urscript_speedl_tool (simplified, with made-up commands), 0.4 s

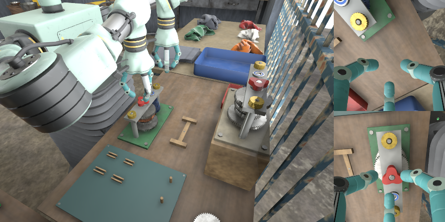R -88 333 467, 0 100 0, -52 0 85, 42, tips 0 -29 146, 25 14 147, -25 14 147. L -6 333 655, 0 100 0, -87 0 49, 41, tips 0 29 146, 24 -14 147, -24 -14 147. Base. Camera 494, -1 66 75, 100 2 0

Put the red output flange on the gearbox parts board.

right: speedl(in_tool([-0.003, 0.008, 0.016, 0.00, 0.00, -0.14]), a=5)
right: rq_move(179)
right: set_thumb([0.000, 0.000, 0.000])
right: set_index([0.000, 0.000, 0.000])
right: set_middle([0.000, 0.000, 0.000])
left: speedl(in_tool([0.008, 0.003, 0.014, 0.00, -0.01, 0.35]), a=5)
left: rq_move(181)
left: set_thumb([0.000, 0.000, 0.000])
left: set_index([0.000, 0.000, 0.000])
left: set_middle([0.000, 0.000, 0.000])
set_base([0.000, 0.000, 0.000])
